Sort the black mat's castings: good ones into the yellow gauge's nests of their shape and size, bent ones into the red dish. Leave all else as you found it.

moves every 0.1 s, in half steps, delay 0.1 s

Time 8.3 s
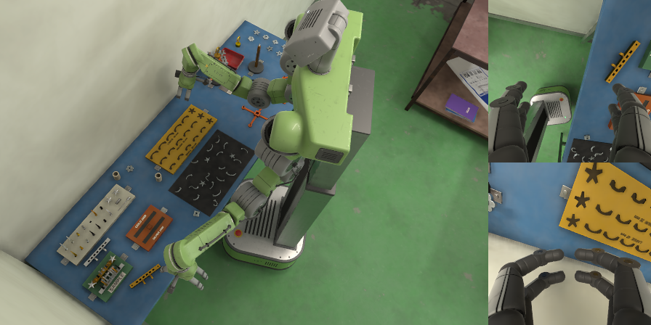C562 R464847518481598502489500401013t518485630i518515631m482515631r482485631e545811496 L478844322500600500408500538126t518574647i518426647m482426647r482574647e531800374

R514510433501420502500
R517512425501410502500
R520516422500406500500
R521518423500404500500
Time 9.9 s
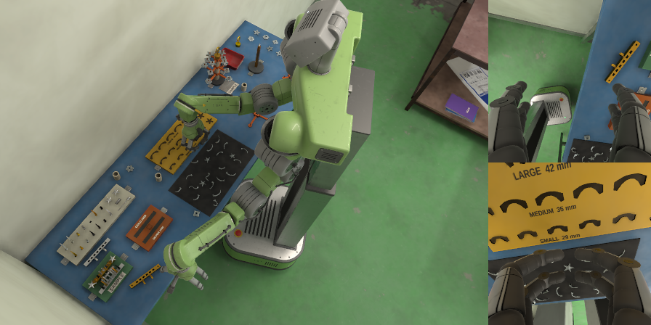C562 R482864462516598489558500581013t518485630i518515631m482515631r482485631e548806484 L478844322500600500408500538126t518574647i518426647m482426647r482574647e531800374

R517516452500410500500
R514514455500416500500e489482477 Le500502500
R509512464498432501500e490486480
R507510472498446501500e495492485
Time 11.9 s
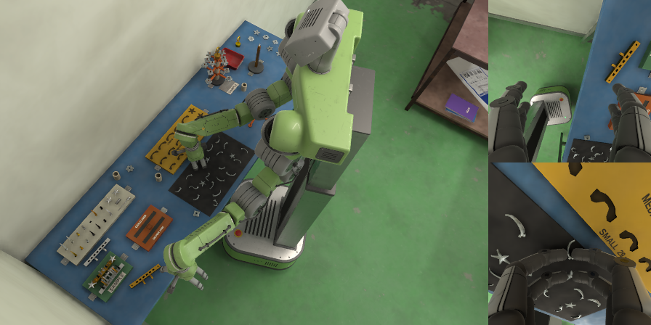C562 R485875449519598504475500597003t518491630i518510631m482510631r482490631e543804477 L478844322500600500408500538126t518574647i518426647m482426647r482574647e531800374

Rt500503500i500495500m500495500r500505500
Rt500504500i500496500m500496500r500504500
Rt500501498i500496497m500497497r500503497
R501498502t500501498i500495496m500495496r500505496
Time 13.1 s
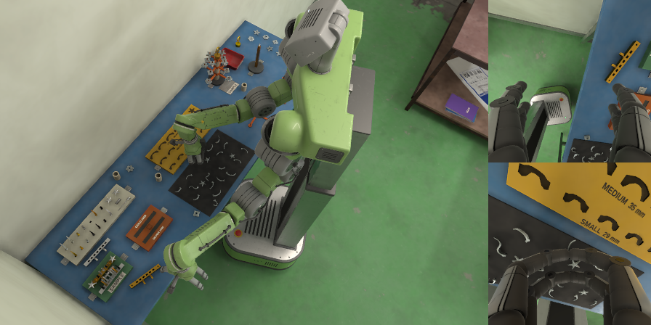C562 R483866450518598496518500598000t518493630i518506631m482506630r482494630e544803479 L478844322500600500408500538126t518574647i518426647m482426647r482574647e531800374

R482498513500596500500t500506497i500491495m500491496r500509496
R478498515500596500500t500506496i500490494m500490494r500510494
R477498518500596500500t500507495i500489493m500489493r500511493
R476498518500596500500i500488493
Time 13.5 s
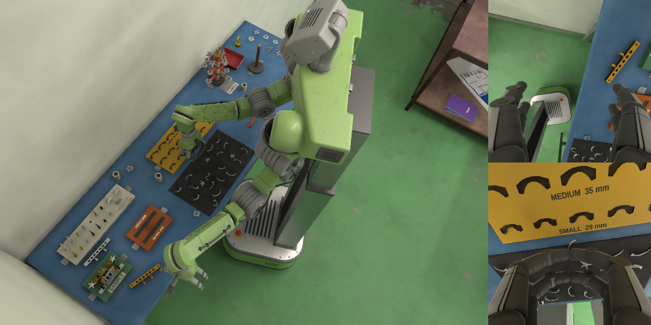C562 R478866453512598486576500565000t518494631i518506631m482506631r482494631e545808482 L478844322500600500408500538126t518574647i518426647m482426647r482574647e531800374

R475502521500596500500t500508495i500487492m500488492r500512492
R475504521500596500500
R476508523500592500500t500508494
R476510523500584500500
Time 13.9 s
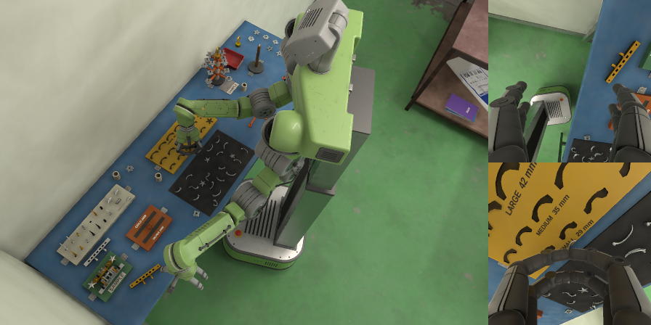C562 R472867457501598481600500503000t518494631i518506631m482506631r482494631e547812484 L478844322500600500408500538126t518574647i518426647m482426647r482574647e531800374

R481512520500570500500
R486512518500554500500
R493508512500536500500
R495504507498522501500t500507495i500489493m500489493r500511493
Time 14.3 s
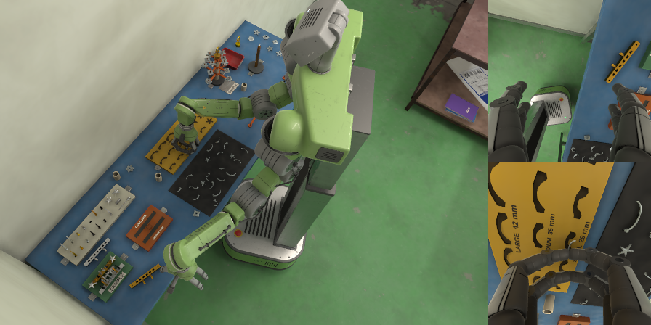C562 R468870460493598482593500464000t518494631i518506631m482506631r482494631e548815485 L478844322500600500408500538126t518574647i518426647m482426647r482574647e531800374

R499502503501510502500t500505497i500493496m500493496r500507496
R501500502501504502500t500504498i500494497m500494497r500506497
Rt500504497
Ri500494496
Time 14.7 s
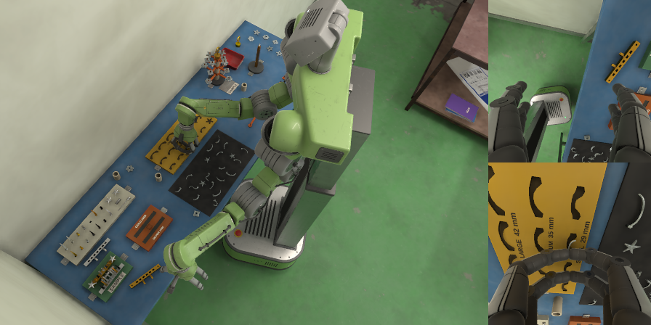C562 R468870461492598483591500459000t518493631i518506631m482506631r482494631e549815485 L478844322500600500408500538126t518574647i518426647m482426647r482574647e531800374

hold
R501504502
R499510503
R501512502
R501512502
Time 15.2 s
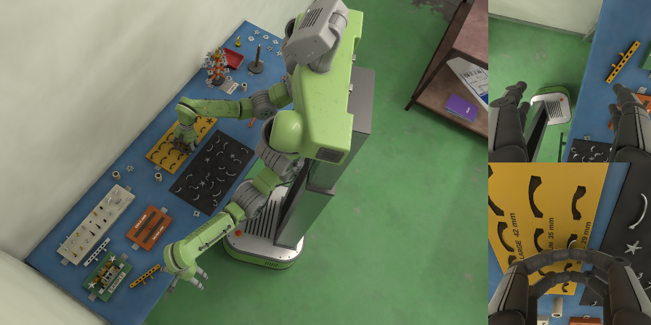C562 R467871461492598483591500459000t518493631i518506631m482506631r482494631e548816485 L478844322500600500408500538126t518574647i518426647m482426647r482574647e531800374

R503510501
R503506501t500503498i500496498m500495498r500505498
R504504503t500501499i500498499m500498499r500502499
Rt500499500i500501500m500501500r500499500
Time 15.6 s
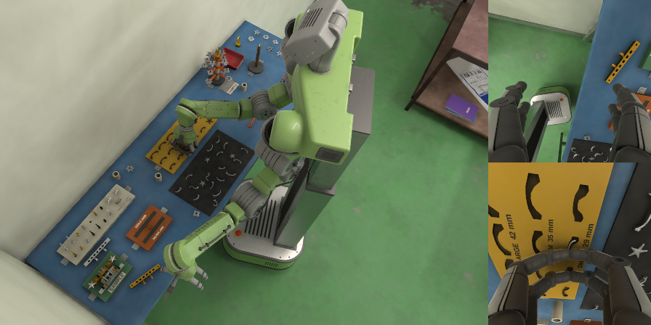C562 R467873461492598483591500459000t518493631i518506631m482506631r482494631e549816485 L478844322500600500408500538126t518574647i518426647m482426647r482574647e531800374

Rt500498500
Rt500498500i500503500m500502499r500498499
Rt500497500i500503500m500502499r500498499
Rt500494500i500507500m500506500r500494500
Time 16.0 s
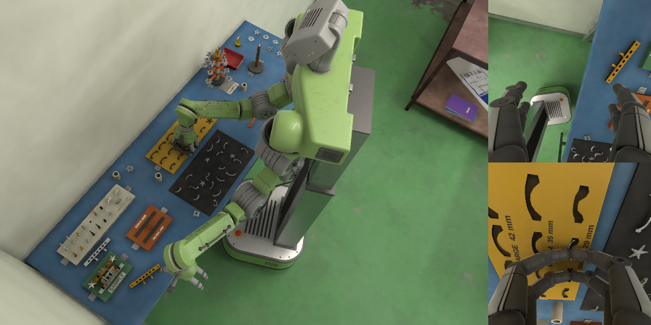C562 R468873461492598483591500459001t518491631i518508631m482508631r482492631e549816485 L478844322500600500408500538126t518574647i518426647m482426647r482574647e531800374

Rt500494500i500508500m500507500r500493500
Ri500505500
hold
hold
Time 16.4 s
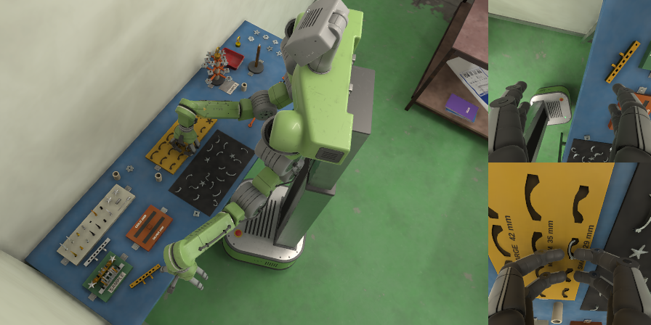C562 R468873461492598483591500459013t518485631i518515631m482515631r482485631e549816485 L478844322500600500408500538126t518574647i518426647m482426647r482574647e531800374

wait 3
R503494501
R504488500
R512480501500502500500
R525474501500504500500
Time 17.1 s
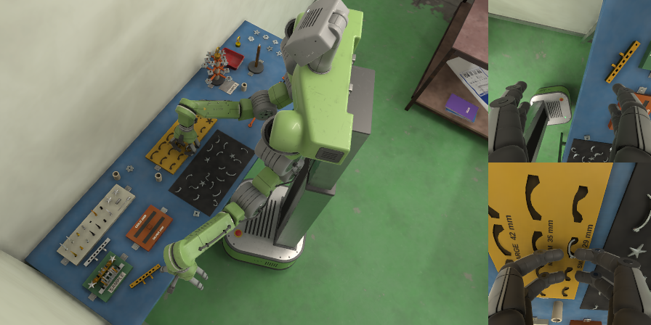C562 R468873461492598483591500459014t518485631i518515631m482515631r482485631e549816485 L478844322500600500408500538126t518574647i518426647m482426647r482574647e531800374

R547474502500508500500
R567480501500512500500
R583490502500514500500
R585500501499514498500
